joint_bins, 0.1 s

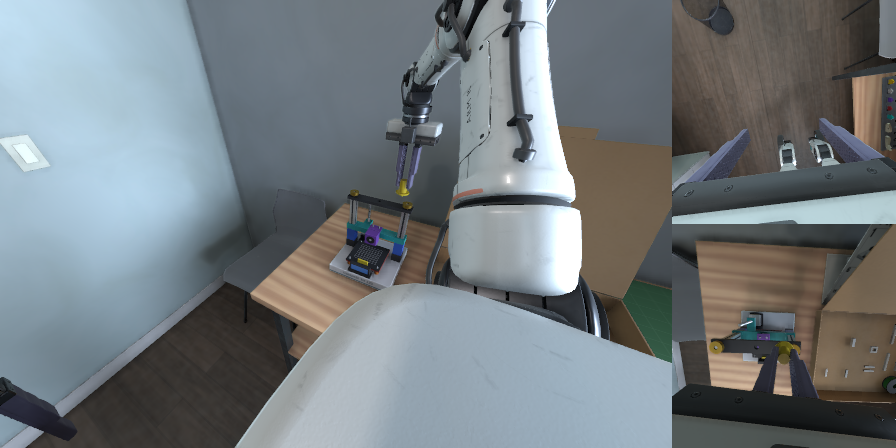R joints -17 143 -60 67 -3 72 29, 244 -709 319, -1 0 -100, -100 8 1, 20. L joints 85 25 -79 92 -94 99 -114, 479 95 192, 0 0 -100, 0 -100 0, 128. Torso joints 404. Base. Head -60 34. Camera 114 -77 591, 41 -72 -57, -87 -50 0

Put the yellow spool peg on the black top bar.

127 124 143 126 117 127 136 18 129 128 128 128 129 129 128 255 126 128 128 128 128 128
